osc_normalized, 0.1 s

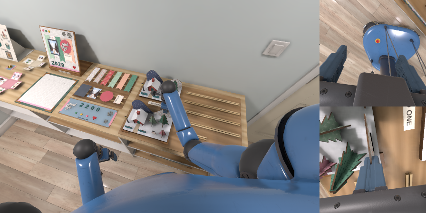R 516 -149 108, 0 2 -100, 87 -49 -1, 2. L 298 232 99, 0 -1 -100, 0 -100 1, 94. Base. Camera 96 -15 841, 53 -12 -84, -22 -98 0

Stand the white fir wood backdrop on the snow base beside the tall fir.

[0.011, -0.003, 0.000, 0.000, 0.000, 0.000, 1.00, 0.000, 0.000, 0.000, 0.000, 0.000, 0.000, -1.00, 0.000, 0.000, 0.000]
